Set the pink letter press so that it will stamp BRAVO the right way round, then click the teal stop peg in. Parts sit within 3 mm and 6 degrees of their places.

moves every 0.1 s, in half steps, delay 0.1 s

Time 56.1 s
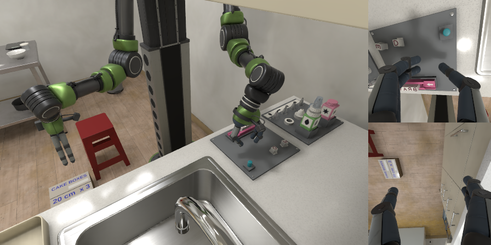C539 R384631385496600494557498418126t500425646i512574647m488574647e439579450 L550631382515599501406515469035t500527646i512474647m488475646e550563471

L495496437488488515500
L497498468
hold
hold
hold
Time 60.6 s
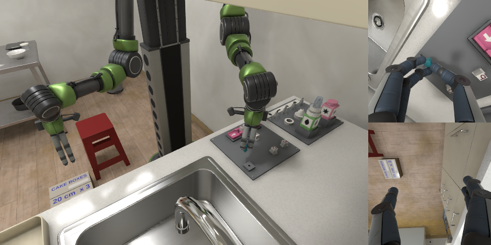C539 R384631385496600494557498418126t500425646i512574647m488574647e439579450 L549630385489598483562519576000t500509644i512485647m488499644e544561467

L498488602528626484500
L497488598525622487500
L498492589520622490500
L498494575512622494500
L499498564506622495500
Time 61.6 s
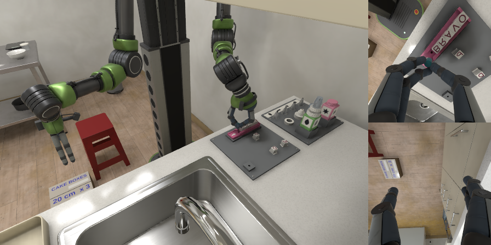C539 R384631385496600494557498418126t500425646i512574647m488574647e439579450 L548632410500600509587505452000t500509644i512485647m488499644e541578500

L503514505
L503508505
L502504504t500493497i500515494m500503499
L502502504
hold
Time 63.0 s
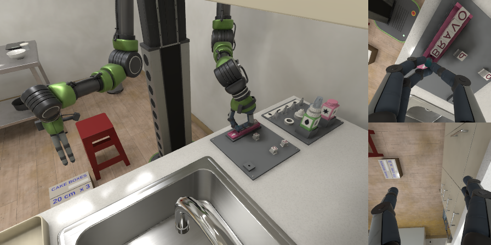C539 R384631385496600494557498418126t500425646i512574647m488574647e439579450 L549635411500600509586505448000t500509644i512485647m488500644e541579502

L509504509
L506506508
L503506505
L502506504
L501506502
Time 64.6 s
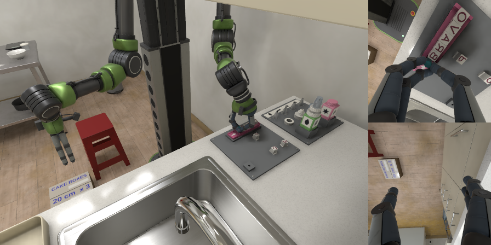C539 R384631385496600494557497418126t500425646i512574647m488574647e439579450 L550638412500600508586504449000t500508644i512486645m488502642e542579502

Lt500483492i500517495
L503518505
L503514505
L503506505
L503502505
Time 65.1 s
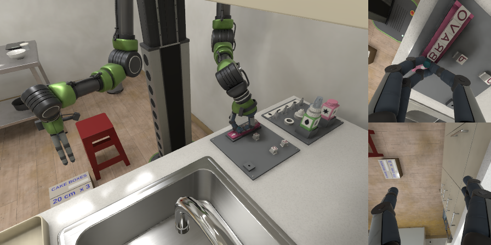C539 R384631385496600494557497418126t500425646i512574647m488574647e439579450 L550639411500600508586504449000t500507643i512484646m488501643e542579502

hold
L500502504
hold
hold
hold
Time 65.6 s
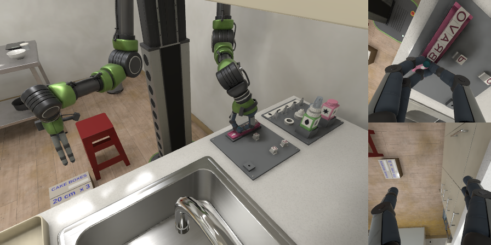C539 R384631385496600494557498418126t500425646i512574647m488574647e439579450 L550638411500600509586505449000t500506643i512484647m488501643e542579502

Lt500492496i500510496m500504498
L502502504t500500499i500501500m500501500
Lt500502500i500499500m500499500
Lt500503500i500497500m500497500
L499500503t500503500i500496500m500496500
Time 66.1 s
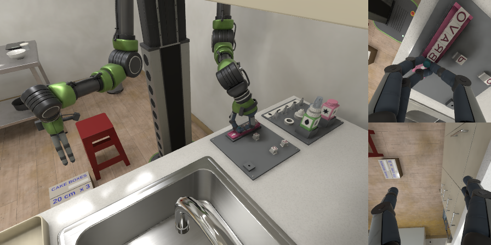C539 R384631385496600494557498418126t500425646i512574647m488574647e439579450 L550638411500600509586505449001t500509643i512482647m488500643e542579502

L499498503t500508501i500493500m500486502
L499490503t500514502i500492500m500482503
L502480504t500516503i500496500m500483503
L501466502t500509502i500501500m500489502
L500458504t500503501i500503499m500494501
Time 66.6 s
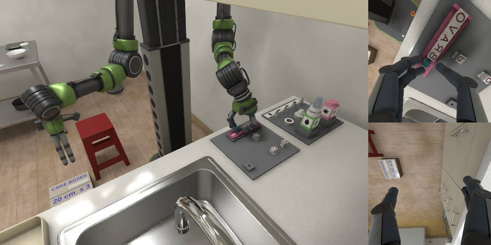C539 R384631385496600494557498418126t500425646i512574647m488574647e439579450 L550636411500600509586505448029t500524646i512475647m488481646e542579502

L490464512499500507500
L483476520499500516500
L479490524499500521500m500499500
L481496523498500519500m500499500
L486498516
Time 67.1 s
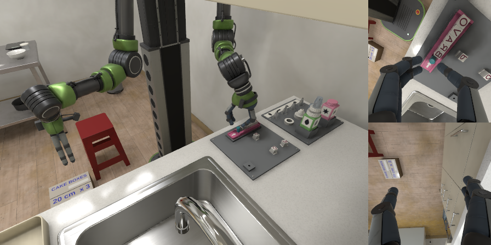C539 R384631385496600494557498418126t500425646i512574647m488574647e439579450 L547632414491599508585512448029t500524646i512477646m488478646e542580505

L492498511499500507500
hold
hold
hold
L496500505
L490502507498498501500
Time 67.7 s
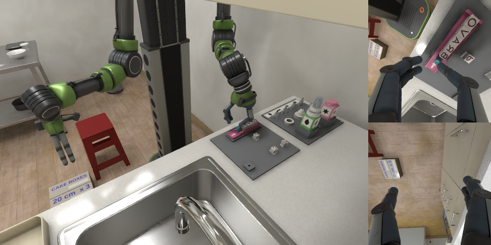C539 R384631385496600494557498418126t500425646i512574647m488574647e439579450 L546631415488599508584514448029t500524646i512477646m488478646e542580506

L487506509
L489510510
L495512507
L500512504
L505510502
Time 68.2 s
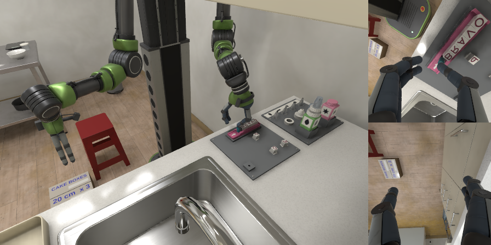C539 R384631385496600494557498418126t500425646i512574647m488574647e439579450 L544633416488599507585514449029t500523646i512477646m488478646e542580508

L510510502
L510514502
L508518503t500504501
L506524504t500506502
L506530504t500508502
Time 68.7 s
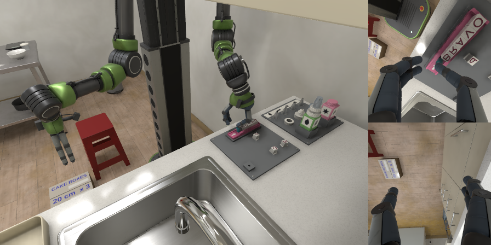C539 R384631385496600494557497418126t500425646i512574647m488574647e439579450 L545634416488599506585513449023t500518643i512477646m488478646e542580507

L505534504t500510503
L503536505t500513505
L501534506t500516506
Lt500519507
Lt500522508
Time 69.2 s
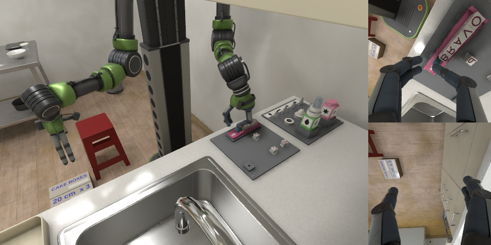C539 R384631386496600494557497418126t500425646i512574647m488574647e439579450 L546635415489599505585512449019t500513641i512477646m488478646e542580507

Lt500524508
Lt500526508
Lt500528508
L502532508t500529508
L502528508t500530508
L504522507t500530507
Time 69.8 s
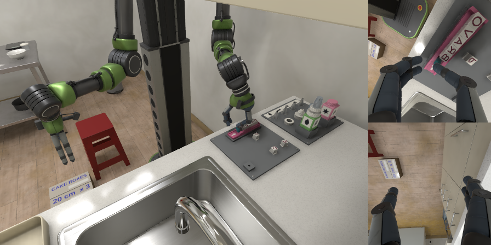C539 R384631386496600494557497418126t500425646i512574647m488574647e438579450 L545635415490599505585512449021t500516643i512477646m488478646e542580507

L504516507t500530506
L504512507t500524504
hold
L505516504t500510501
L504510503t500491499
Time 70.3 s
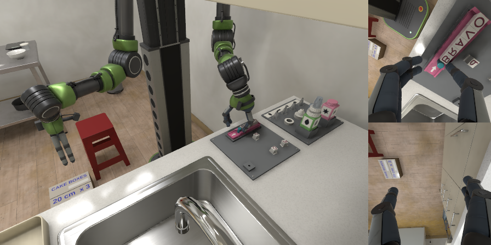C539 R384631385496600494557498418126t500425646i512574647m488574647e438580450 L546636416488599507585514449050t500544649i512477646m488478646e542580508

L500510504t500484497
L498512505t500482497
L498514505t500482496
Lt500480496
Lt500479495
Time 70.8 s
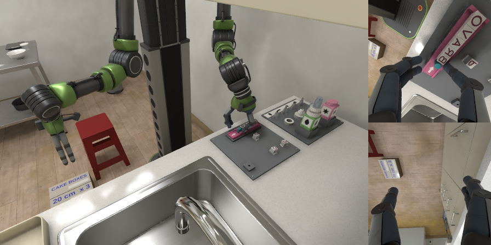C539 R385631385496600494557498418126t500425646i512574647m488574647e439579450 L547637415489599506585512449041t500535647i512477646m488478646e543580507

Lt500478495
Lt500477495
Lt500476495
Lt500475494
Lt500473494
L489500514t500472493
L489490514t500471492
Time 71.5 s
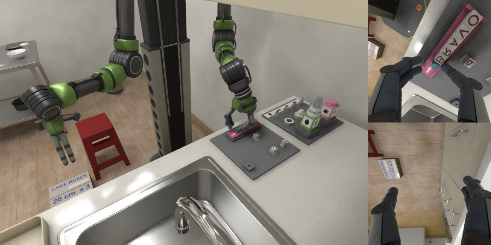C539 R385631385496600494557498418126t500425646i512574647m488574647e439579450 L548638414490599505585512449037t500532646i512477646m488478646e543580507

L489472517t500470491
L487456523t500470491
L487430536t500472491
L494410541t500489496
L500406536t500513505
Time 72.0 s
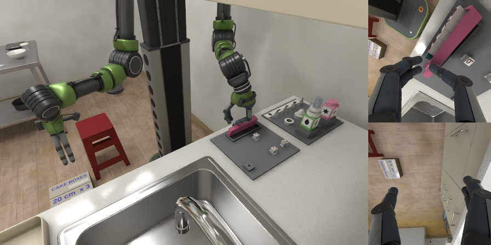C539 R384631386496600494557497418126t500425646i512574647m488574647e438579450 L546629418488599506585513449007t500502638i512477646m488478646e542581510

L504426529t500521507
L503456519t500519506
Lt500511503
hold
L500496504
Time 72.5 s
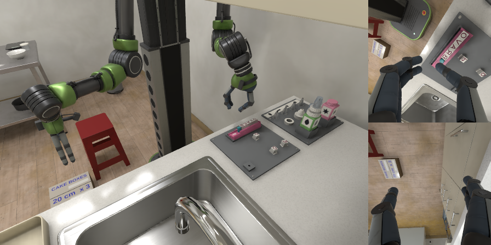C539 R385631385496600494557498418126t500425646i512574647m488574647e439579450 L546618422488599507585514449028t500522645i512477646m488478646e543581511

hold
hold
hold
L504504500500502500500t500504500i500496500m500496500
L504510495500506500500t500513500i500488500m500487500
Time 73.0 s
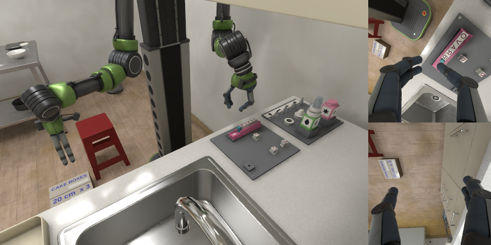C539 R384631385496600494557498418126t500425646i512574647m488574647e439579450 L546618422488599507585514449030t500524646i512477646m488477646e543581511

L510522488500510500500t500513500i500487500m500487500
L515534481500514500500
L519544477500518500500
L520546474500520500500
L520548474497520499500
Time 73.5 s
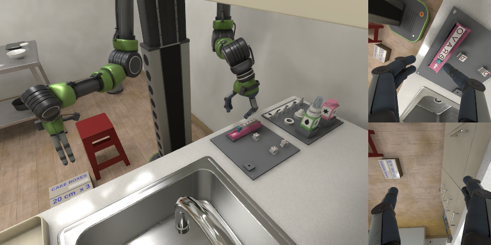C539 R384631385496600494557498418126t500425646i512574647m488574647e439579450 L549624418489599509579515441055t500536646i512464646m488465646e543580509

L520546474497518499500
L515546481497514499500
L511544487500510500500
L506546495
L504546498
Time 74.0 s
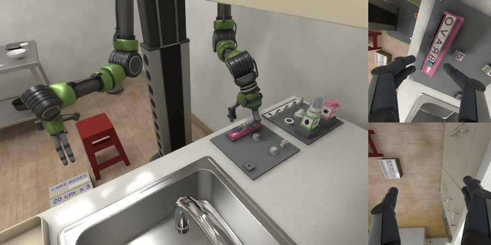C539 R384631385496600494557498418126t500425646i512574647m488574647e439579450 L552634414490599510573514434055t500537646i512464646m488464646e544580507

L501540502
L500528504
L497516508
L497506511
L495502512
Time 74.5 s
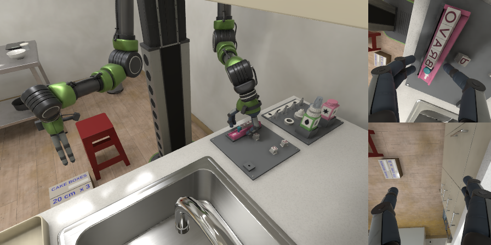C539 R384631385496600494557498418126t500425646i512574647m488574647e439579450 L551639414490599510573514434055t500537646i512464646m488464646e544580507

L493500513
L494500514
L495500512
hold
hold
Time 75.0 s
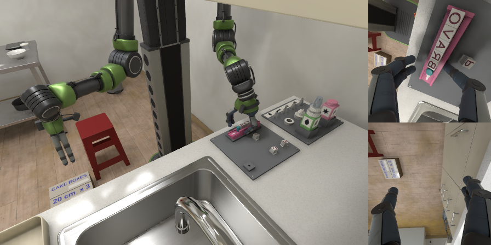C539 R384631385496600494557498418126t500425646i512574647m488574647e439579450 L550640416490599510573514433055t500537646i512464646m488464646e543580509

L503500501
L504500498
L506498495
L507498492
hold
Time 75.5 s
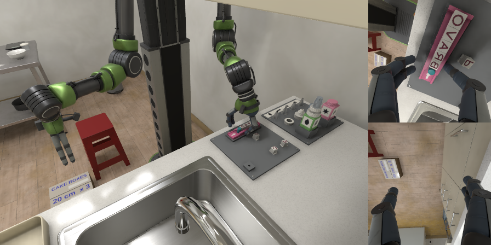C539 R384631385496600494557498418126t500425646i512574647m488574647e439579450 L551640415490599510573514433056t500537646i512464646m488464646e544580508

hold
hold
hold
L501490502
L501480502
L499462503
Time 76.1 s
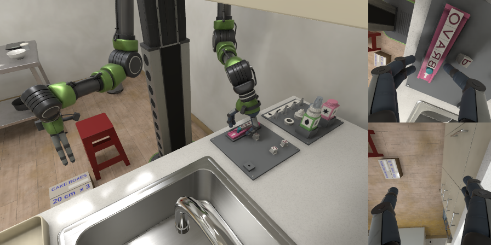C539 R384631385496600494557498418126t500425646i512574647m488574647e439579450 L551639415490599510573514434056t500537646i512464646m488464646e544580508

L498444505
L490420512
L481404519
L477412521
L480432517
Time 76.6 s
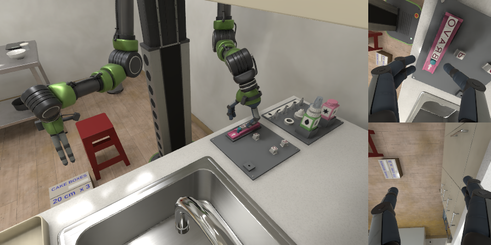C539 R384631385496600494557498418126t500425646i512574647m488574647e439579450 L549626416490599509573514434056t500537646i512464646m488464646e543580508

L489458513500500500500
L495478507
hold
hold
hold
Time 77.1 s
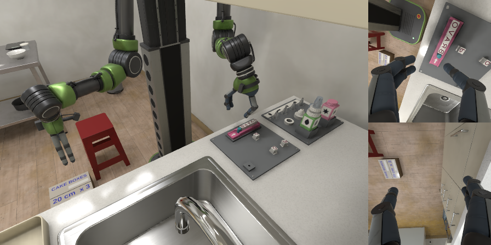C539 R384631385496600494557498418126t500425646i512574647m488574647e439579450 L547619417490599509573514433056t500537646i512464646m488464646e543580508

hold
hold
hold
hold
hold
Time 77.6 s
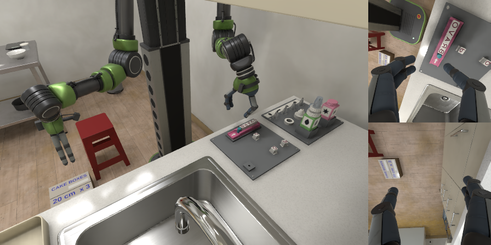C539 R384631385496600494557498418126t500425646i512574647m488574647e439579450 L547619417490599509573514433056t500537646i512464646m488464646e543580508

hold
hold
hold
hold
hold
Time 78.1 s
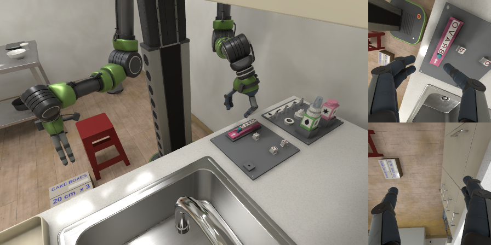C539 R384631385496600494557498418126t500425646i512574647m488574647e439579450 L547619417490599509573514433056t500537646i512464646m488464646e543580508

done
